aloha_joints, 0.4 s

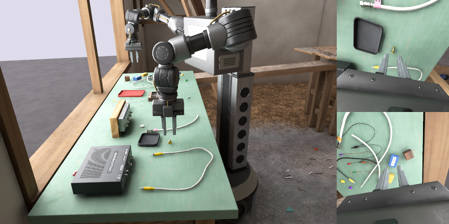R joints 142 69 -135 126 -84 16 -107, 374 -460 942, 0 0 -100, 93 -36 0, 24. L joints 116 57 -129 100 -71 10 17, 488 470 856, 0 0 -100, -93 38 0, 24. Torso joints 645. Base. Camera 775 1265 1294, -31 -87 -39, -93 36 -5
[2.018, 1.000, -2.251, 1.743, -1.238, 0.181, 0.305, 0.21, 2.475, 1.196, -2.359, 2.204, -1.460, 0.283, -1.876, 0.21, 0.645, 0.000, 0.000, 0.000]

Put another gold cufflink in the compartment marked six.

[1.940, 0.996, -2.251, 1.727, -1.179, 0.138, 0.295, 0.21, 2.476, 1.197, -2.359, 2.204, -1.461, 0.283, -1.876, 0.21, 0.645, 0.000, 0.000, 0.000]
